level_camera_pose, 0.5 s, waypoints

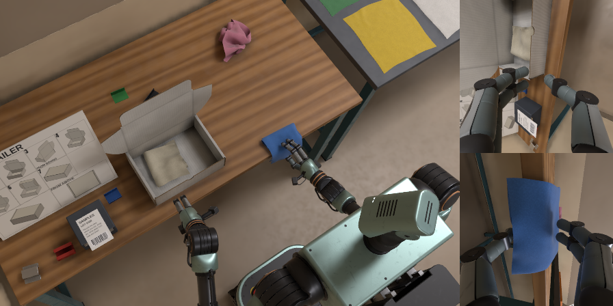R 310 1688 697, -63 21 75, -11 -98 17, 60, tips 0 -39 145, 12 38 146, -12 38 147. L -51 1500 418, -25 76 60, 43 64 -63, 22, tips 0 20 145, 12 -19 146, -12 -19 146. Base. Camera 2476, 6 93 37, 100 -6 0
R577922424437521575489402517060t500500500i500500500m500500500 L487875355475576560543564437022t500500500i500500500m500500500 B500500500

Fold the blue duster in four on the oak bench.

R576924426437521575489402517061i500501500 L487875355475576560543564437023t500501500
